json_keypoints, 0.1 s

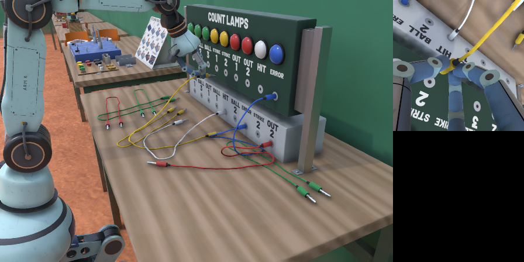R 527 9 190, 41 1 -91, -15 99 -5, 6, tips 0 -21 145, -2 1 144, -10 0 148. Base. Camera 113 -923 473, 35 83 -43, 91 -41 -3
{"arm": {"points": [477.4, 7.7, 299.5, 528.6, -3.4, 190.8, 524.8, 22.1, 189.5], "thumb": [0.0, -21.2, 144.9], "index": [-1.5, 1.0, 144.4], "middle": [-9.7, -0.4, 148.2]}, "base": [0.0, 0.0, 0.000]}

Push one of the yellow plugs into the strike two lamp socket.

{"arm": {"points": [501.1, 8.0, 300.3, 555.5, -14.4, 192.3, 545.0, 38.7, 189.5], "thumb": [0.0, 5.3, 130.5], "index": [-30.7, -18.0, 113.2], "middle": [29.6, -17.5, 112.0]}}
